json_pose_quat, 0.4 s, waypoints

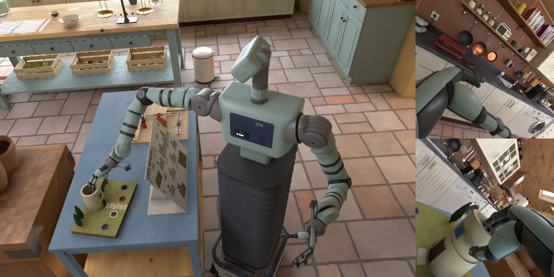R 436 -617 971, 47 -14 -87, 84 -25 49, 30, tips 13 18 105, 17 60 105, 4 60 106. L 428 288 1144, 65 -76 -10, -76 -65 -2, 81, tips 13 10 103, 18 -89 104, 3 -89 105. Base. Camera 973 352 2134, -62 -39 -68, -48 88 -6
{"right": {"position": [0.436, -0.617, 0.971], "rotation": [0.204, 0.776, 0.577, 0.150], "gripper": 0.030, "thumb": [0.013, 0.018, 0.105], "index": [0.017, 0.060, 0.105], "middle": [0.004, 0.060, 0.106]}, "left": {"position": [0.428, 0.288, 1.144], "rotation": [0.275, 0.668, -0.319, 0.614], "gripper": 0.081, "thumb": [0.013, 0.010, 0.103], "index": [0.018, -0.089, 0.104], "middle": [0.003, -0.089, 0.105]}, "base": [0.000, 0.000, 0.000]}

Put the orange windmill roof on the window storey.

{"right": {"position": [0.435, -0.618, 0.984], "rotation": [0.202, 0.779, 0.573, 0.152]}, "left": {"position": [0.429, 0.288, 1.144], "rotation": [0.275, 0.668, -0.318, 0.614]}}
